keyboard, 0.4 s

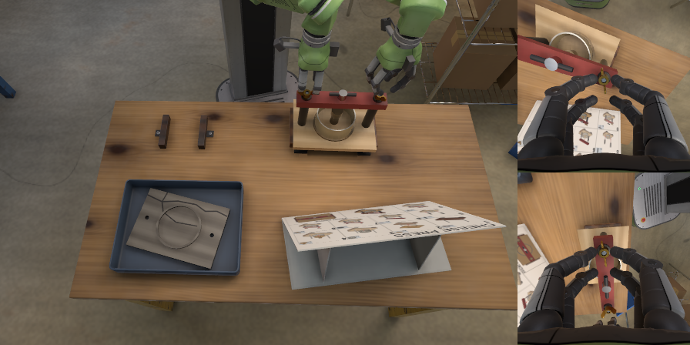R 114 733 592, 0 100 1, 9 -1 100, 18, tips 18 -17 147, 18 17 147, -18 17 147, -18 -17 146. L 304 733 583, 0 100 0, 96 0 26, 18, tips 18 17 146, 18 -17 147, -18 -17 146, -18 17 146. Base. Camera 1790, -2 91 42, 100 2 0

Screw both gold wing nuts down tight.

R> d1 f25 w1 q8 L> d1 f25 q8 x1
